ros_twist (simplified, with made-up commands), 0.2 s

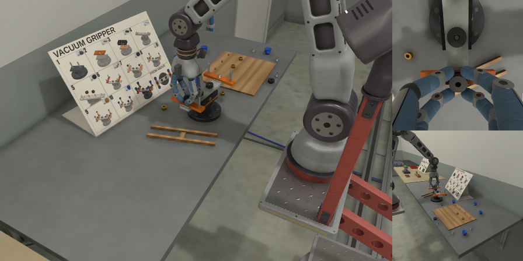R 722 23 121, 0 0 -100, -99 15 0, 8, tips 18 -12 147, 18 12 147, -18 12 147, -18 -12 147. Base. Camera 270 809 750, 36 -67 -65, -88 -47 0

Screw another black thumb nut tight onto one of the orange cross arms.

twist: {linear: {x: 0.000, y: 0.000, z: 0.000}, angular: {x: 0.00, y: 0.00, z: -0.02}}
gripper: {position: 0.004}
thumb: {thumb_x: 0.000, thumb_y: 0.016, thumb_z: 0.000}
index: {index_x: 0.000, index_y: -0.017, index_z: 0.000}
middle: {middle_x: 0.000, middle_y: -0.015, middle_z: 0.000}
ring: {ring_x: 0.000, ring_y: 0.015, ring_z: 0.000}
cmd_vel: {linear: {x: 0.000, y: 0.000}, angular: {z: 0.00}}
